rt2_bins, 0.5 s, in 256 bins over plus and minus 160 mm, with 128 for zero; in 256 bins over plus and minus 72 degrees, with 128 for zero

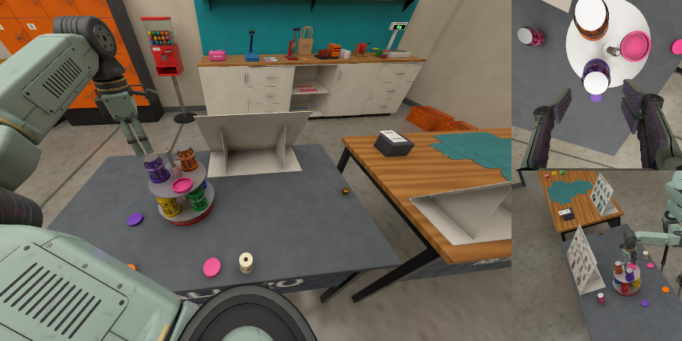R 702 280 1074, 0 0 -100, -92 -39 0, 68. Base. Camera 239 -9 1355, 73 -8 -68, -11 -99 0

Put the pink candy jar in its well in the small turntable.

0 128 128 128 128 128 128 110 143 119 134
